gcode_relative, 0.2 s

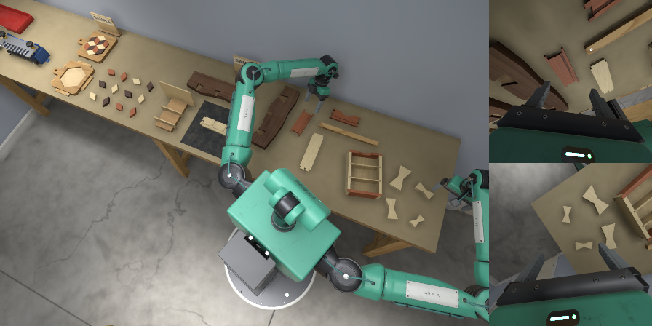R 582 -395 1037, 0 0 -100, 0 100 0, 110. L 631 289 948, -41 -7 -91, -36 -90 23, 80. Base. Camera -128 -94 2204, 23 31 -92, 68 -73 -7

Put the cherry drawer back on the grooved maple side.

T2 G91 G1 X2.4 Y4.6 Z-23.2 A7.3 B3.1 C14.9 S80.0
